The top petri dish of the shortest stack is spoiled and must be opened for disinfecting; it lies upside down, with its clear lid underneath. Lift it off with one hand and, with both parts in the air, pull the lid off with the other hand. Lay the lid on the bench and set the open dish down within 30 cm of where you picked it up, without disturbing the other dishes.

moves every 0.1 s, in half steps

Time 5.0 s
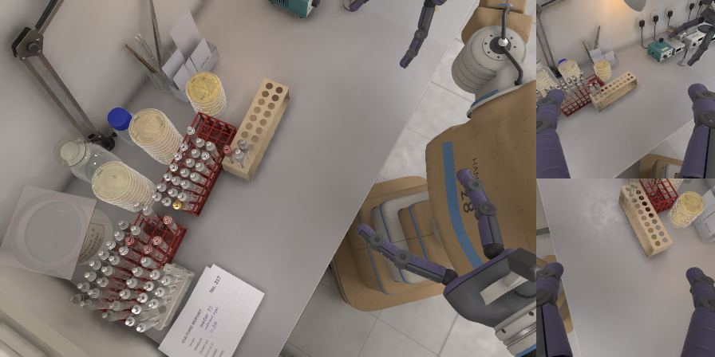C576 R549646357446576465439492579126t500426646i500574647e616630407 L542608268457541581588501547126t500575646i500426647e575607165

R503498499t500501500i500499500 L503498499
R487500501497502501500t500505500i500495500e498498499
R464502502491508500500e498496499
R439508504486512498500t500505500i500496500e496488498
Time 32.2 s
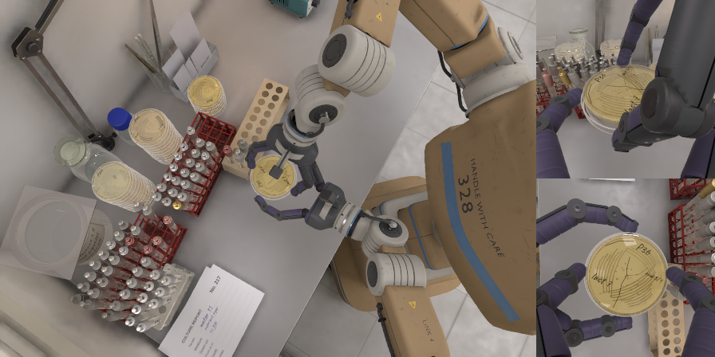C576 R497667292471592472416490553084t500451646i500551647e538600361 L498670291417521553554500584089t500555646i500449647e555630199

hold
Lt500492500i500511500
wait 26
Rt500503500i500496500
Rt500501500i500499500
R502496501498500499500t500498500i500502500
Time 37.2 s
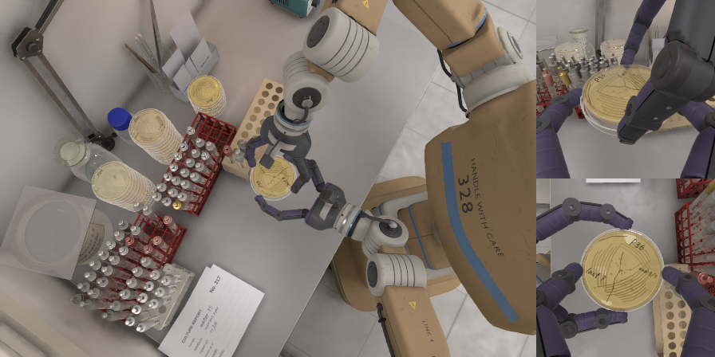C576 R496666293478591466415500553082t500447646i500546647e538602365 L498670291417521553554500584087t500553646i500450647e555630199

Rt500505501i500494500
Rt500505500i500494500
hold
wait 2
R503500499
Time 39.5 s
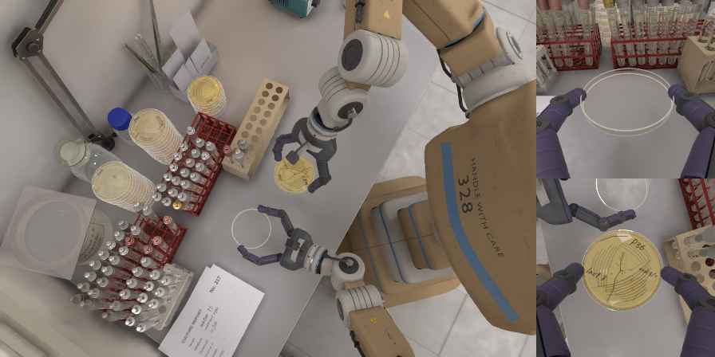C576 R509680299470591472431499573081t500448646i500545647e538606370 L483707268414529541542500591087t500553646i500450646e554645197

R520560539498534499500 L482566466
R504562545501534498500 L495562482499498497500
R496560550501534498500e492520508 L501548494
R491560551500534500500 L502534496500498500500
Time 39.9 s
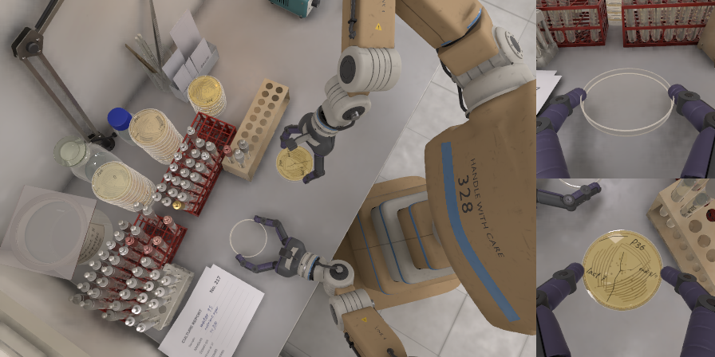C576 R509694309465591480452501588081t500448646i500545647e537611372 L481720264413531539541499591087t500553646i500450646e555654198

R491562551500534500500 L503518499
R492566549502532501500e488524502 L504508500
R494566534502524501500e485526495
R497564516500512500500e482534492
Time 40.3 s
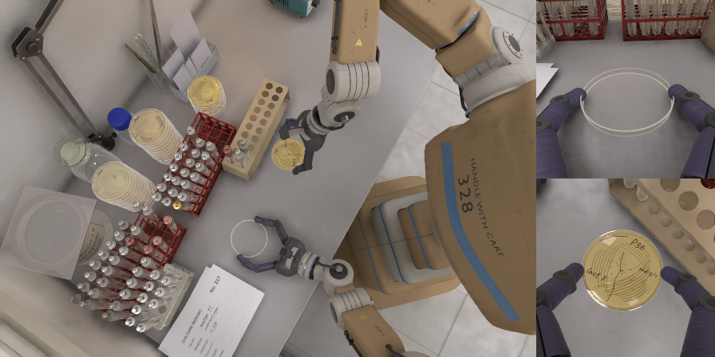C576 R506709318462592488471500596081t500448646i500545647e535617373 L481722264413531539541499591087t500553646i500450646e555657199

R501556507500506500500e482530490 L501496498
R502540501e487516486
R503520499e492508488
R503504499
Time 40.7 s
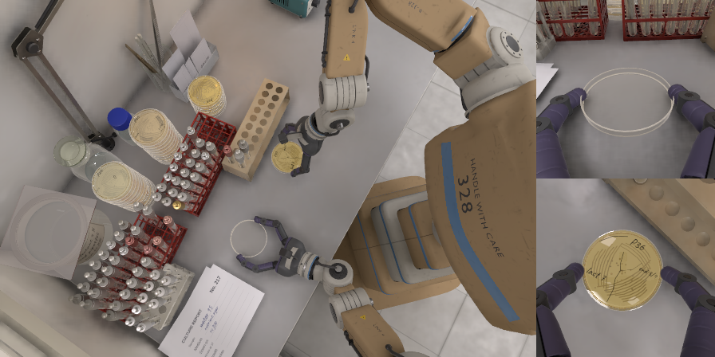C576 R506717319461591489472500596081t500448646i500545647e532621371 L481722264413531539541499591087t500553646i500450646e555657199

hold
hold
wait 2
R503494497
hold
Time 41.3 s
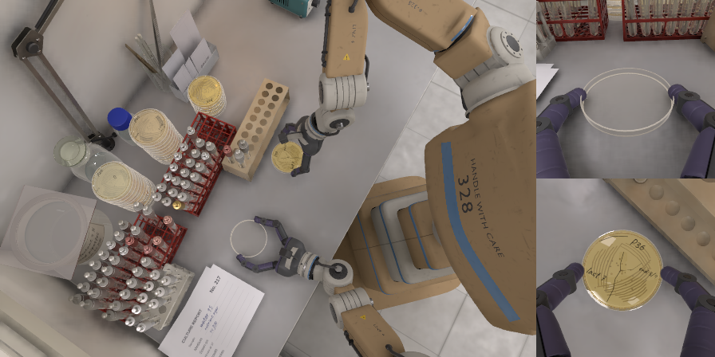C576 R506717319461591488472500596081t500448646i500545647e532621371 L481722264413531539541499591087t500553646i500450646e555657199

hold
R501496498
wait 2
R503504499 Lt500496500i500506500
R503510499 Lt500499500i500500501
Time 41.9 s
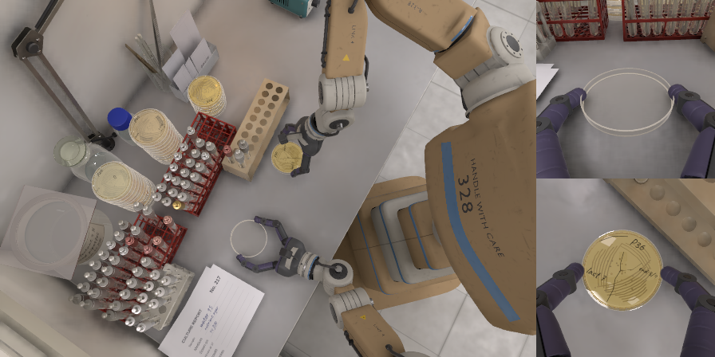C576 R506718319461591488472500596081t500448646i500545647e532621371 L481722264413531539541499591087t500554646i500450646e555657199

R503512499 Lt500502500i500498500
R503508499 Lt500504500i500496500
R503504499 Lt500510500i500490500
R503502499 Lt500507500
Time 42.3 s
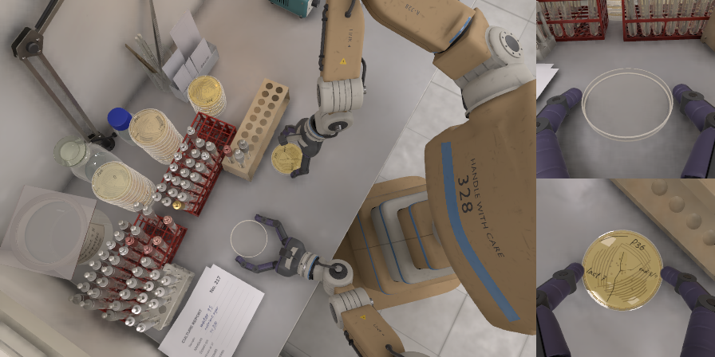C576 R506720319461591488472500596081t500448646i500545647e531623370 L481722264413531539541499591101t500560646i500443647e555657199

Li500494500
hold
Lt500499500
hold
Rt500504501i500496500 L503496499
Rt500501500i500499500 L505486498
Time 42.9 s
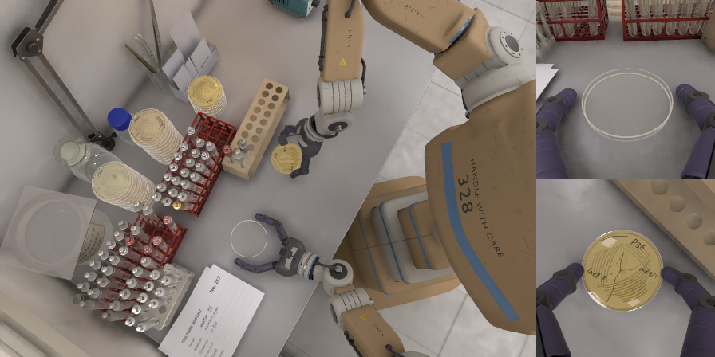C576 R506720319461591488472500596081t500448646i500545647e531623370 L481722264413531539541499591106t500561646i500439647e555657199

Rt500499500i500501500 L508474497
Rt500496500i500503500 L511460494
R503496497t500495500i500505500 L517450492
R503484497t500490500i500514500 L530442487
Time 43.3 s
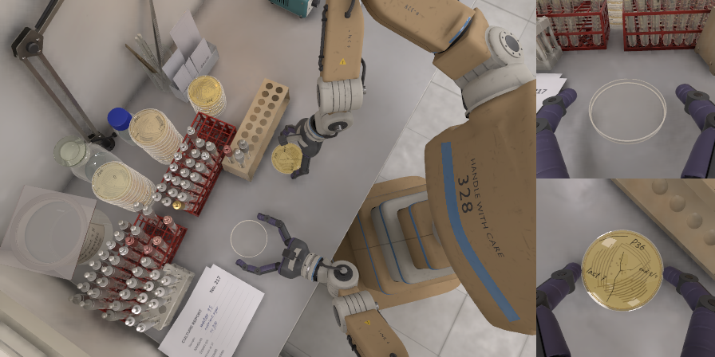C576 R506720319461591488472500596087t500445646i500548647e531623370 L483715263413531539541500591105t500561646i500439647e554650196

R504468500t500495500i500511500 L543438482
R506448501t500498500 L547436477
R508432501 L546438479
R513420501t500501500 L540448483
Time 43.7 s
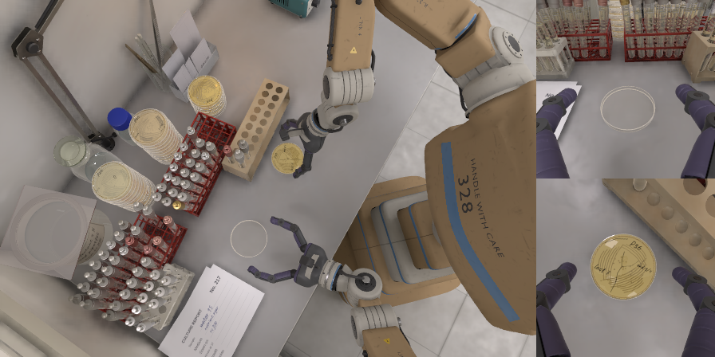C576 R507710319461591488472501596102t500440646i500558647e535616372 L492702259413531539541499591105t500561646i500439647e555638188

R514416502 L532460486
R514424502e530462515 L519476491
R512440503
R506464501
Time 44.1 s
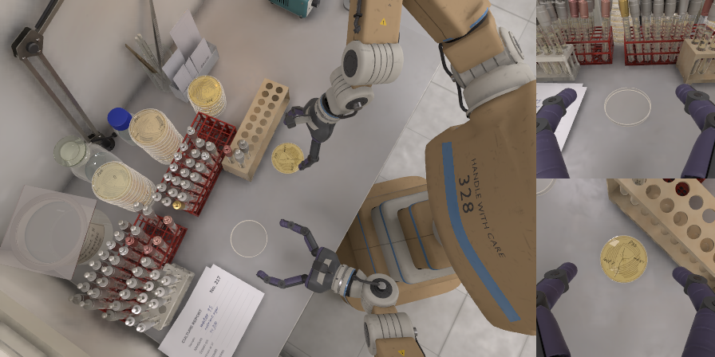C576 R510695320461591488472501596102t500440646i500558647e542606375 L497697257413531539541499591105t500561646i500439647e556633185

R503486499
hold
hold
hold
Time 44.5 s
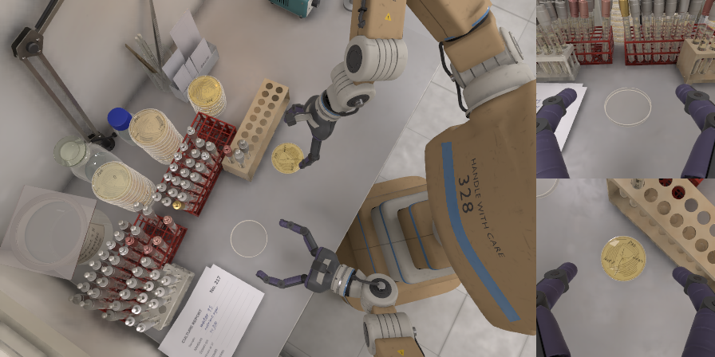C576 R510693320461591488472500596102t500440646i500558647e542605376 L496697257413531539541499591105t500561646i500439647e556633185

hold
hold
hold
hold
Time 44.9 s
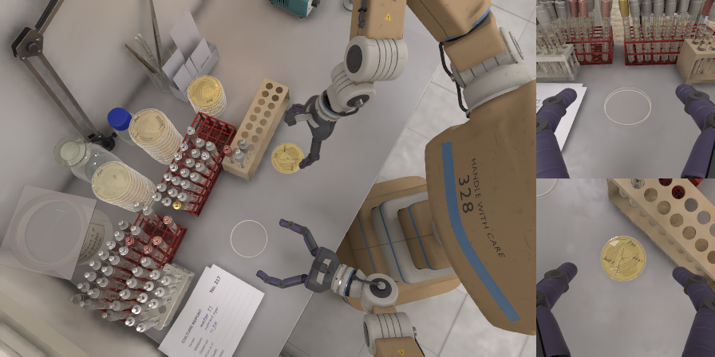C576 R510693320461591488472500596102t500440646i500558647e542605375 L496697258413531539541499591105t500561646i500439647e556633185

hold
hold
hold
hold
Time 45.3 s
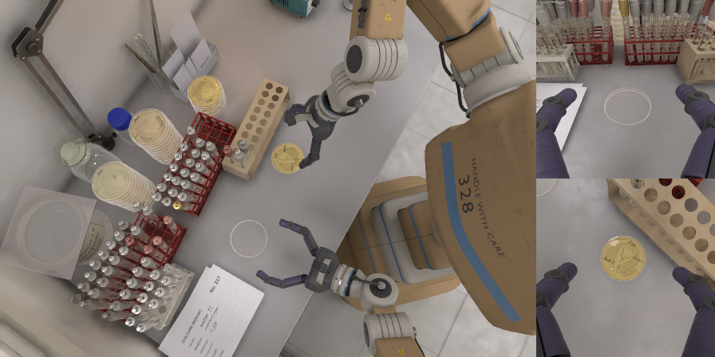C576 R510693320461591488472500596102t500440646i500558647e542605375 L496697258413531539541499591105t500561646i500439647e556633185

done
